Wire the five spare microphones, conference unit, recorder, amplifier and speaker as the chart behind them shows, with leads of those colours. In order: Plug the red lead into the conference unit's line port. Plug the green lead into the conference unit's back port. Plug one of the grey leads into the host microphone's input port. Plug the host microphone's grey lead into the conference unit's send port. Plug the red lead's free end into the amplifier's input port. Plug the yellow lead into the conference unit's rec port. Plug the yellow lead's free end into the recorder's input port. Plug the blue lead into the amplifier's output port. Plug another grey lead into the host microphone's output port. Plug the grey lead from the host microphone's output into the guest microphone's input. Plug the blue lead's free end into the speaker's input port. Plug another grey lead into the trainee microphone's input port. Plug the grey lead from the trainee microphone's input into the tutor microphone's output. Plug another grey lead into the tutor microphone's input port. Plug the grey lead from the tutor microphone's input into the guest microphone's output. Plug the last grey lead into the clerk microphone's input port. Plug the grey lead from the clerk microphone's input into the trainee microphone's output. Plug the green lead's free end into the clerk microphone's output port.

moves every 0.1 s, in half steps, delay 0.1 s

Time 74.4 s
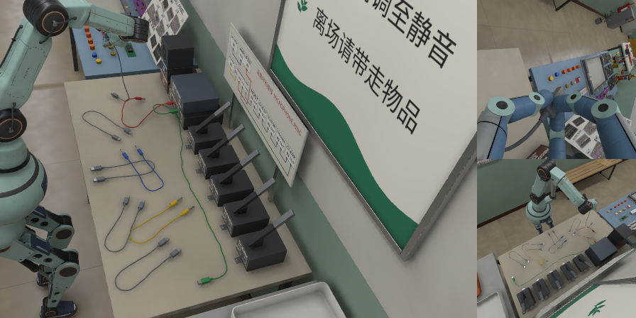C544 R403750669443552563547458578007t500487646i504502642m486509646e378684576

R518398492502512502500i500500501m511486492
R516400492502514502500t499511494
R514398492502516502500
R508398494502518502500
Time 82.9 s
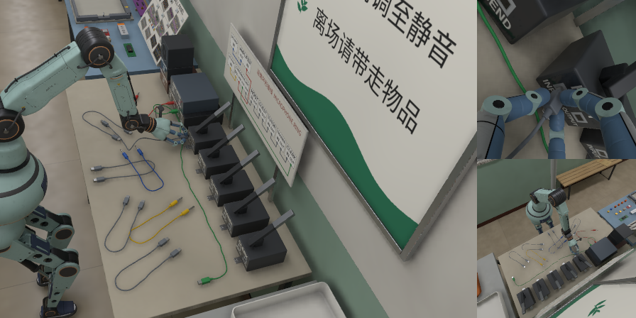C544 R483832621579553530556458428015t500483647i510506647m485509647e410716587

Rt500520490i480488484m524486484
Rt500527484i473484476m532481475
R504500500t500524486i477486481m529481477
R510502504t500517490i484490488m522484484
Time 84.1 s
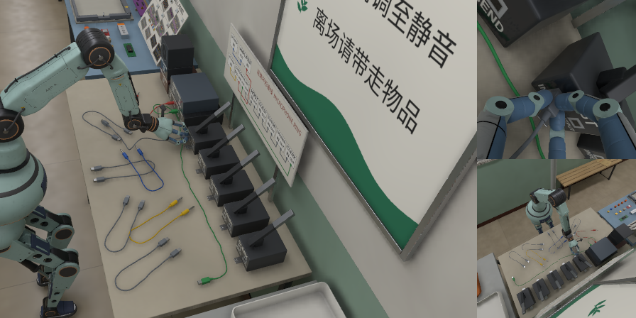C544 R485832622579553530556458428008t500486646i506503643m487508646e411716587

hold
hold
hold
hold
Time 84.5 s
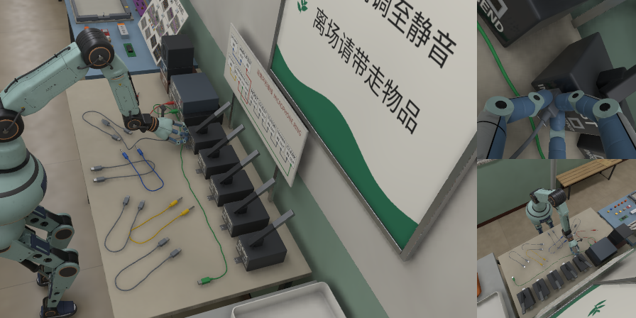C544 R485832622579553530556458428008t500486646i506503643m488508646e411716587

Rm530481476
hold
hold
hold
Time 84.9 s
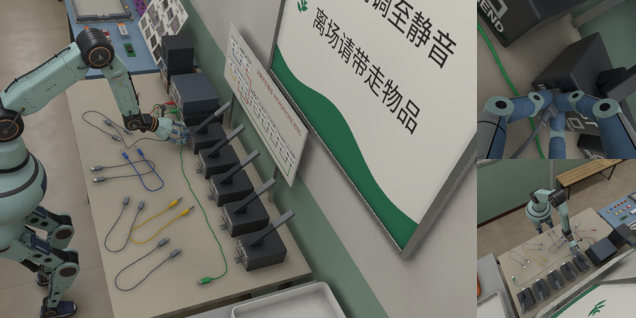C544 R485832622579553530556458428008t500486646i506503643m488508646e411716587

hold
R506502502t500517491i484491488m521486486
R500502500t500504499i496498498m505496498
R498502498t500498500i501501500m499501500
R496502498t500497500i503502500m497501500
Rt500494499i508504500m495503499
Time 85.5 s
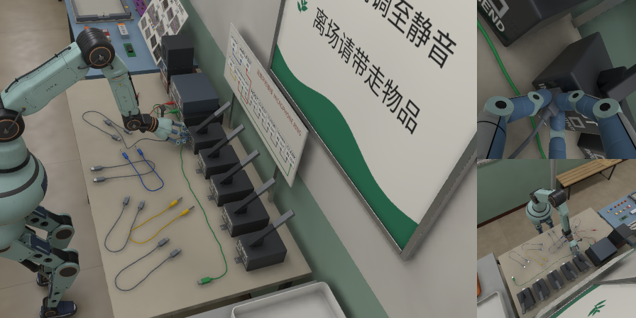C544 R484832622579553530555458428011t500484647i506504643m486510647e411716587

R496500498t500499500i505503502m499499500
R492496496t500494500i509505502m495502500
R486490494i508505502
R476482492i507504502
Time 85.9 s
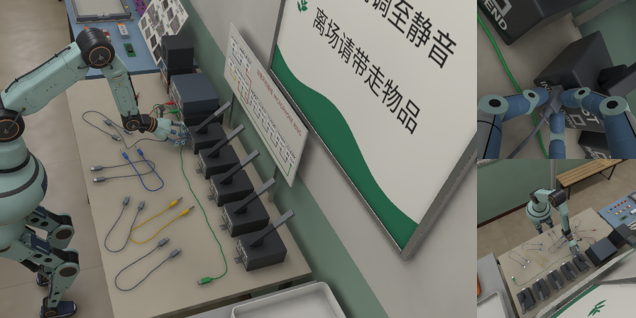C544 R483831621579553530555458428023t500479646i514508645m482511646e410715587

R464476490500496500500
R442474492500480500500i503501501m499500500
R424476496498460500500
R420484500498448500500
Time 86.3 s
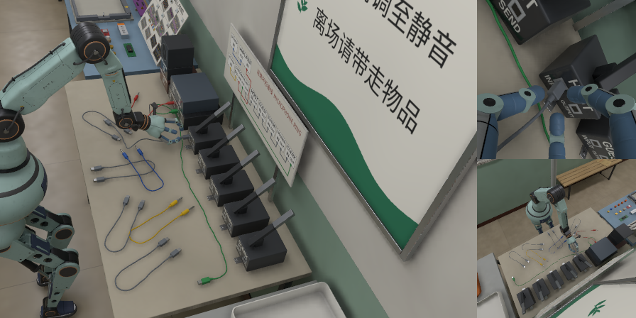C544 R475827620577553535560457432030t500476646i519511646m480512646e407710585

R430494504500442502500
R438500508500440502500i500501500
R440504508500438502500
R442504510500438500500
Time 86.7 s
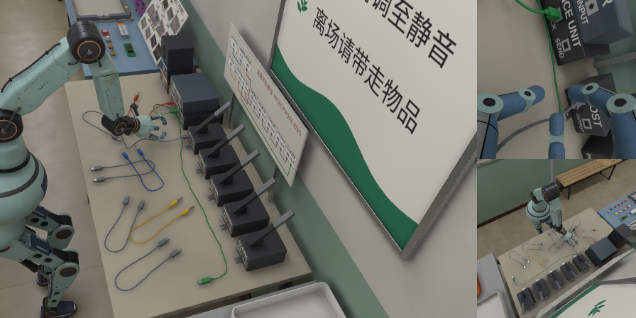C544 R457824622553553566584457466031t500476646i521512646m480512646e408705574

R446502510498436500500
R446502510498434500500
R444504508498432502500
R442504510498432502500
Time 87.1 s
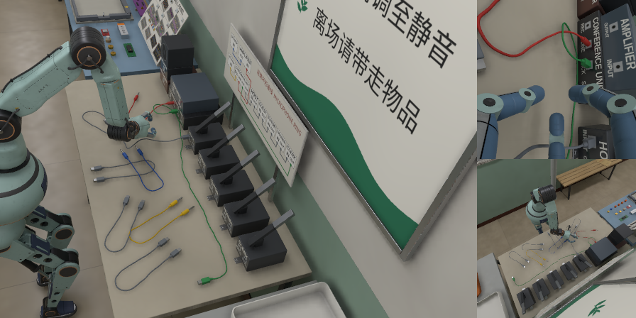C544 R443824625518554583590457508032t500476646i520512646m480512646e411707569

R444502512498432500500
R442502514500430500500
R438504514500432502500
R432504516498432500500
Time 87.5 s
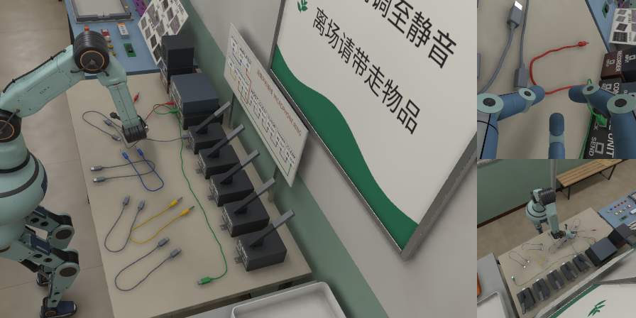C544 R431825628481554582578457546032t500476646i520512646m480512646e413709570

R428506520498432500500
R428520524498440500500
R432532524498452500500
R454534518500474500500
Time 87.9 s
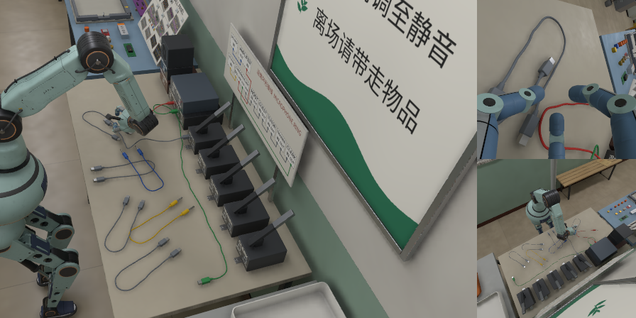C544 R415826631445554564548458577032t500476646i520512646m480512646e414714578

R480530510500492500500
R494516504
hold
R500500500
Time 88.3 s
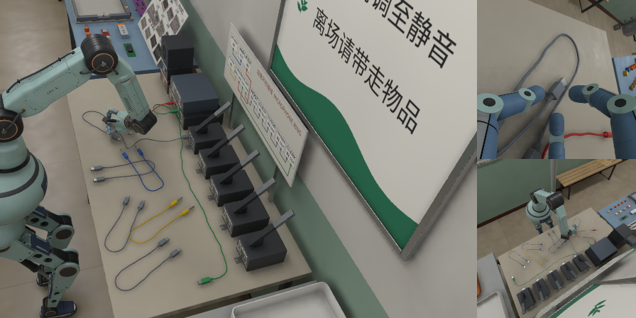C544 R408832634438554557539458582032t500476646i520512646m480512646e415719583

hold
R498500502
R490502514
R478504526
R472506530
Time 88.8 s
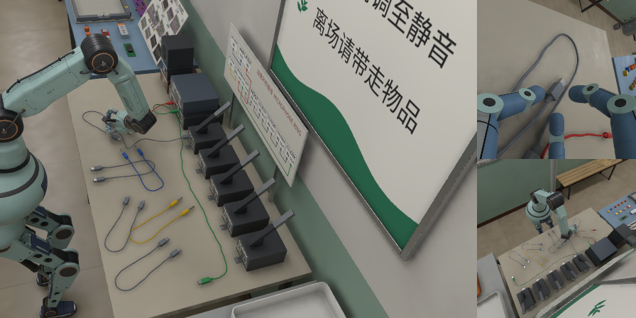C544 R406833636438554557539458582032t500476646i520512646m480512646e414719585

R474506528
R482510516
R492512504
R494510494
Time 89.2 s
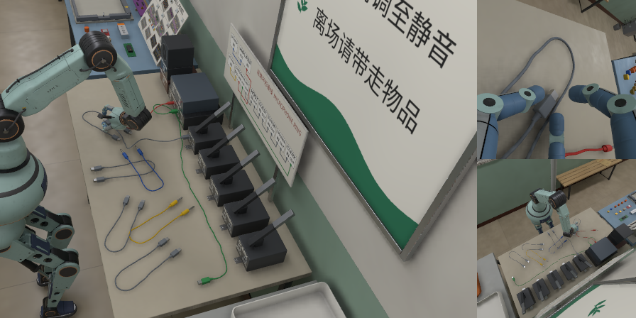C544 R402835640438555557539458582032t500476646i520512646m480512646e413720588

R494508490
R494508490
R494510494t500505500i496497500m505497500
R496510498t500511500i491494500m510494500
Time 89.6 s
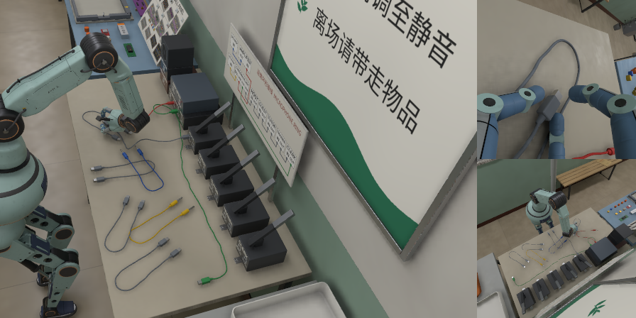C544 R400836639438555557539458582031t500476646i520512646m480512646e414720588

R500510500t500511500i490494500
R500508500t500501500i498499499m501497499
R500506500t500506497i491495495m508492495
Rt500511494i485492491m516487490
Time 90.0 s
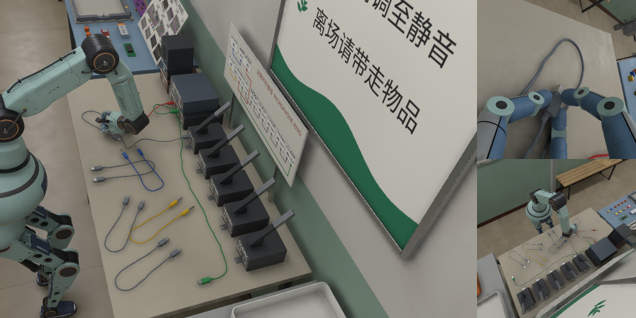C544 R400838638438554557539458582015t500486646i513507646m487511647e414721588

Rt500515493i482489489m519485488
Ri487493493
hold
hold
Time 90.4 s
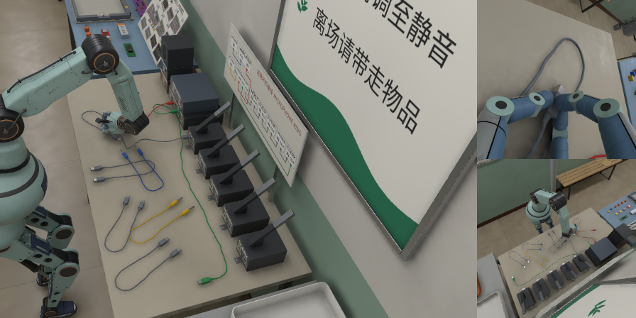C544 R400838638438554557539458582007t500488645i505504642m489512646e414722588

hold
R500486502
R500462504500502500500
R500432508500510500500t500511494i493495495m515486490
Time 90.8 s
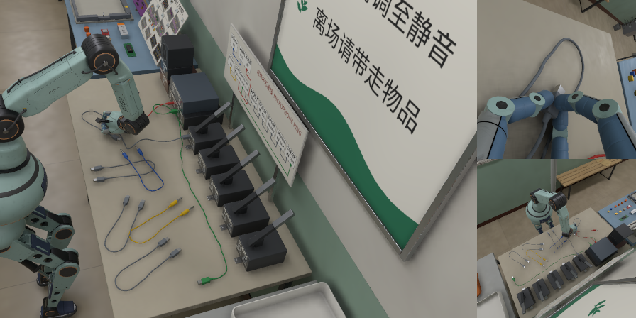C544 R400836639438554557539458582006t500487645i504503642m489511646e413718587

R502410512500520500500t500509496i496497497m512488493
R504400522500532500500
R504400530502542500500t500510495i494497496m513487491
R504402534502550500500t500510495i495498497m512488492
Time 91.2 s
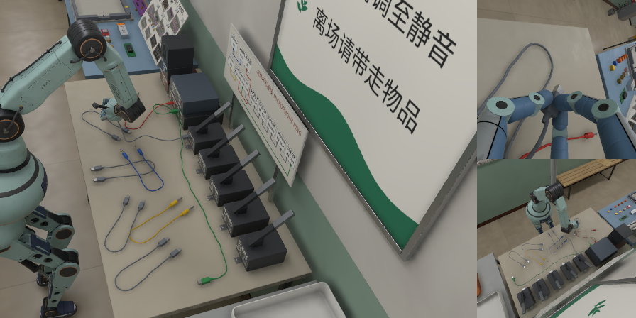C544 R401817643450555567553458574007t500486646i505502642m490511647e400700581

R504404536502556500500
R508404540502562502500
R514410538502564502500t500511495i495497497m513488492
R538434530502564500500t500513493i493496495m514487490
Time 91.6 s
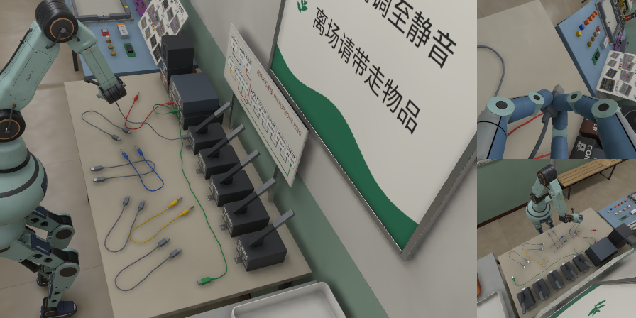C544 R404796651483555582580458544007t500486646i505502642m490511647e379684573

R560468518502562500500t500514492i491495494m516486488
R564504504500556502500t500515492i490495494m517485488
R556528494500550500500
R552540490500548500500
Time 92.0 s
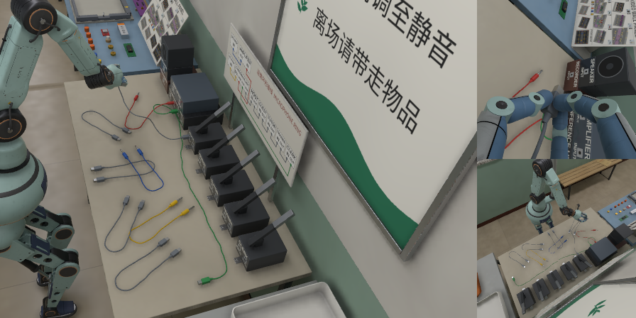C544 R417792654519555581591459506006t500487646i504502642m490511646e375682573

R550546488500548500500
R552548488500548498500
R556550488500550498500
R564558488500556500500
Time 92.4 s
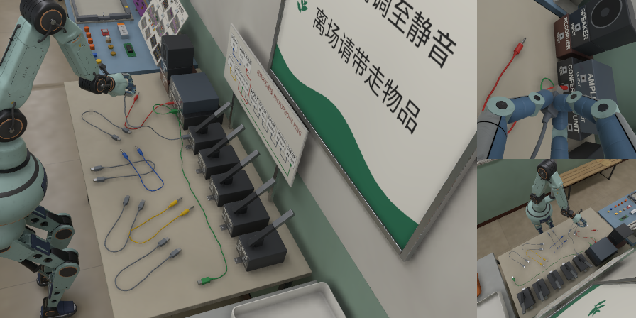C544 R429801651546555570588459474006t500487646i504502642m490511646e380687582

R570562486500558500500
R572564486498558498500
R574566486498558498500
R576568488500554500500
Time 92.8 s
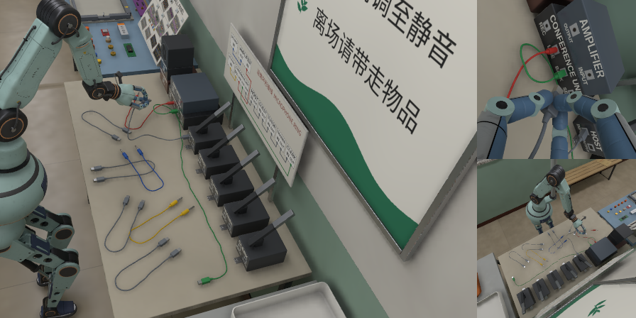C544 R444814647571555544569459440006t500487646i504502642m490511646e387699596

R578568490500548500500
R576560498498536498500
R568552506498522498500
R550538508
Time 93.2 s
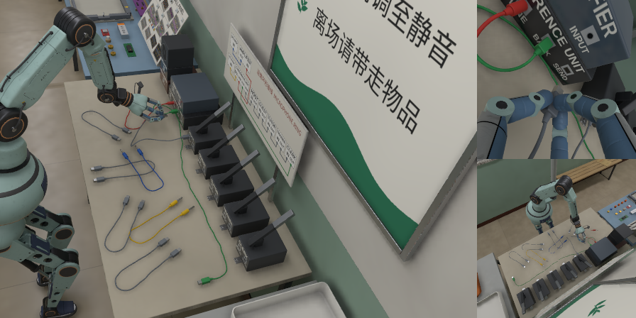C544 R459826644580556521549459423006t500487646i504502642m490511646e393710604

R532524506
R516510504t500512494i494497496m514486490
Rt500510495i496498498m511487492
R500500502500502500500
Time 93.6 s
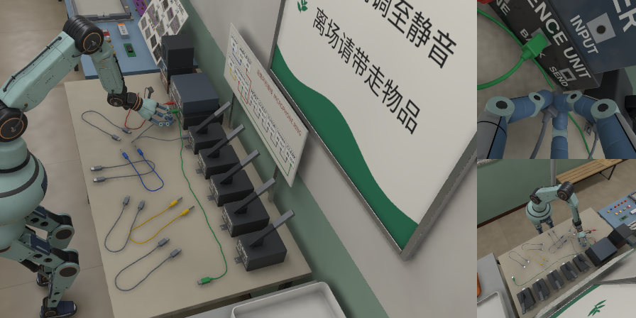C544 R467832646581555518546459421006t500487646i504502642m490511646e397717606

R500502500
hold
hold
hold
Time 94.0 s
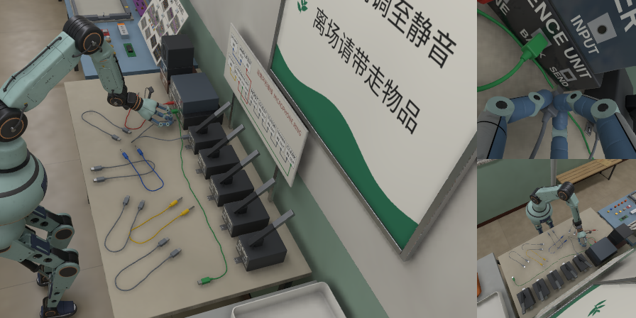C544 R467832646581555517545459421006t500486646i504502643m490511646e397717606

R504496504502498496500
R508494508504498492500
R510494508506500490500
R512494508506500490500
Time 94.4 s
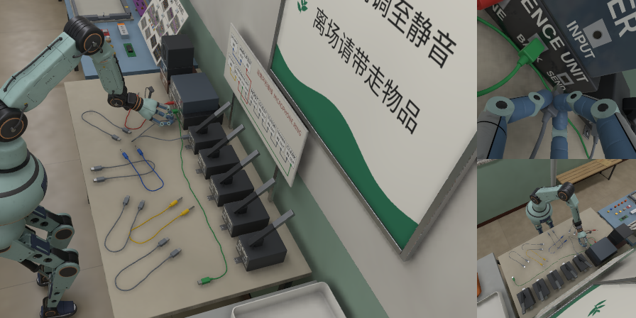C544 R468831647584551519543459420006t500486646i504502643m490511646e398718607

R512498504
R514504502500500496500
R514506500500500498500
R512506500
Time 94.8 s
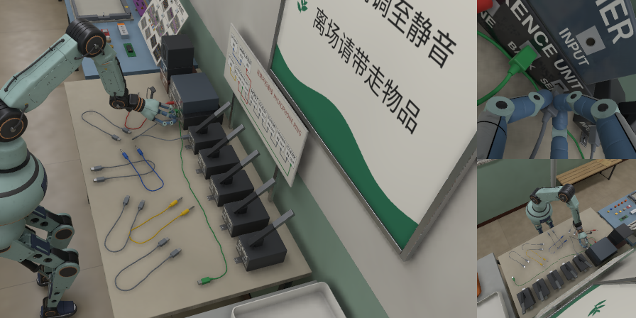C544 R471831648585548520542458419006t500486646i504502643m490511646e399720607

R510502502
R510500504
Rt500512494i496498497
Rt500513493i494497496m514486490
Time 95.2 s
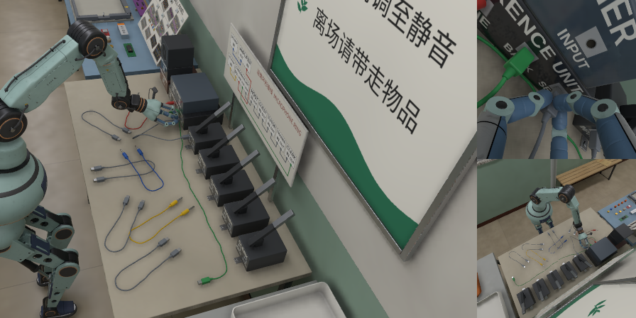C544 R473831648585548520542458419006t500486646i504502642m489510646e400721607

Rt500515492i493496495m516485488
Ri492496495m517484488
Rt500518490i489494492m520483485
R508498504t500524485i481490485m528478477
R512498504t500525484i480489484m529478475
R516500506i481489484
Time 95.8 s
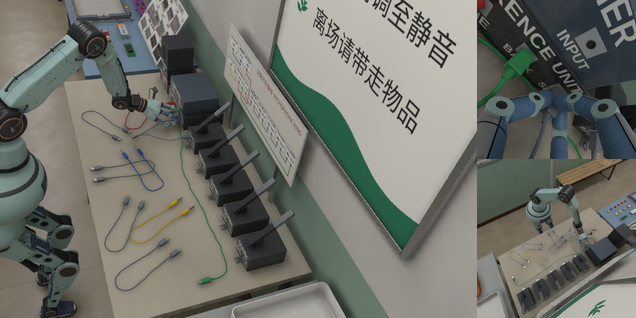C544 R473831648585548520542458419005t500487646i503502642m490510646e400721607

R518502506
R520504508
R522504508
R522504508t500523485i481488483
